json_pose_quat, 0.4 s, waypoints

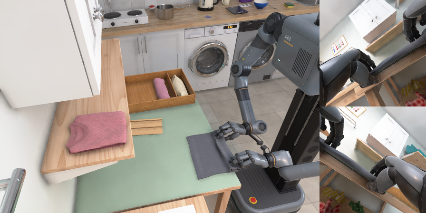R 412 26 827, 87 2 -49, 49 0 87, 22, tips 17 29 123, 25 67 124, 6 68 124, -13 41 66. L 411 190 828, 87 -4 -50, -50 -1 -87, 22, tips 17 -29 123, 25 -67 125, 6 -67 125, -13 -40 66. Base. Camera 823 735 1699, -12 -76 -64, -98 19 -5
{"right": {"position": [0.412, 0.026, 0.827], "rotation": [0.349, 0.607, 0.615, 0.364], "gripper": 0.022, "thumb": [0.017, 0.029, 0.123], "index": [0.025, 0.067, 0.124], "middle": [0.006, 0.068, 0.124], "ring": [-0.013, 0.041, 0.066]}, "left": {"position": [0.411, 0.190, 0.828], "rotation": [0.341, -0.607, 0.616, -0.368], "gripper": 0.022, "thumb": [0.017, -0.029, 0.123], "index": [0.025, -0.067, 0.125], "middle": [0.006, -0.067, 0.125], "ring": [-0.013, -0.040, 0.066]}, "base": [0.000, 0.000, 0.000]}

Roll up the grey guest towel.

{"right": {"position": [0.411, 0.026, 0.827], "rotation": [0.358, 0.601, 0.612, 0.369], "gripper": 0.000, "thumb": [0.018, 0.039, 0.120], "index": [0.025, 0.061, 0.123], "middle": [0.006, 0.061, 0.122], "ring": [-0.013, 0.041, 0.062]}, "left": {"position": [0.410, 0.190, 0.829], "rotation": [0.348, -0.605, 0.612, -0.372], "gripper": 0.000, "thumb": [0.018, -0.040, 0.120], "index": [0.024, -0.060, 0.123], "middle": [0.006, -0.060, 0.122], "ring": [-0.013, -0.040, 0.062]}}
